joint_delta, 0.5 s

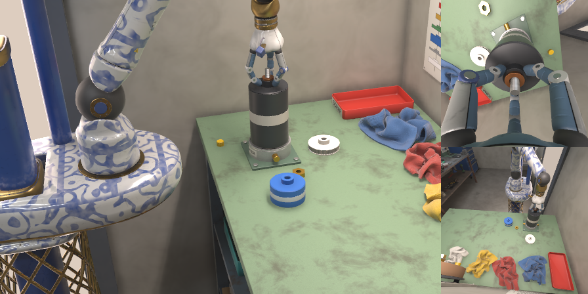R joints 1 29 32 95 -17 61 -89, 501 186 231, 1 0 -100, -58 81 0, 32, tips 0 -24 146, 21 13 146, -20 12 146. Torso joints 587. Base. Camera 115 -1351 926, 14 86 -49, 98 -19 -7

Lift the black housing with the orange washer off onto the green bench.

R509445520384538661468485t500528484i466480475m533480475 B500500500
